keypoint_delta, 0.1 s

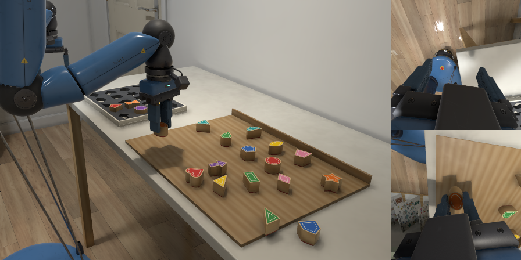R -81 380 887, 0 100 0, 62 0 78, 29. L -544 394 1436, 0 100 0, 97 0 23, 94. Base. Camera 462, 1 41 91, 100 -2 0

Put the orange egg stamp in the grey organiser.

R466500553499500505497500495 L500500500 B500500500
